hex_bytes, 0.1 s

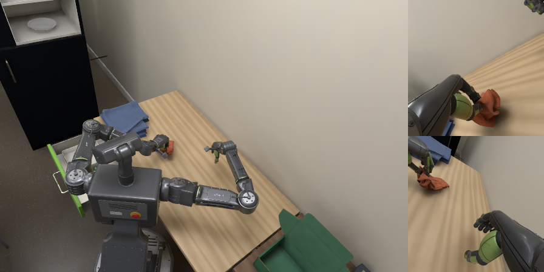R 234 1227 1022, 0 100 -1, -15 1 99, 57, tips 15 10 125, 21 83 125, 4 83 125, -12 84 121, -27 86 109. L -53 1295 1122, 19 92 35, -44 40 -80, 3, tips 15 -33 125, 21 -51 126, 8 -51 126, -13 -49 123, -27 -49 109. Base. Camera 2217, 10 72 69, 99 -14 0

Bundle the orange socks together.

80080080080080080067380080080080080080080080080080080080080080080081086A82381A80C800FFF800800800800800800800800800800800800800800800800800800
